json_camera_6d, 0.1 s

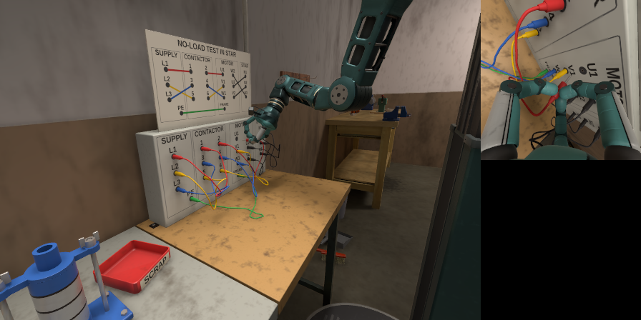R 37 -80 893, -56 66 51, 4 -59 81, 7, tips 0 -14 137, 6 3 132, -12 7 136. Base. Camera 381, -4 -96 -27
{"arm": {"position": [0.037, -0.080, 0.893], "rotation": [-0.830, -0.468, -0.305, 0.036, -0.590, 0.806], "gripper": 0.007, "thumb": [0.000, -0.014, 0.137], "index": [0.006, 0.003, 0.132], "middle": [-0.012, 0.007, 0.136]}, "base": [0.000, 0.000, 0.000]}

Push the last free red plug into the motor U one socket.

{"arm": {"position": [0.018, -0.081, 0.902], "rotation": [-0.847, -0.505, -0.169, 0.174, -0.563, 0.808], "gripper": 0.000, "thumb": [0.000, -0.010, 0.133], "index": [0.007, 0.004, 0.133], "middle": [-0.007, 0.004, 0.132]}, "base": [0.000, 0.000, 0.000]}
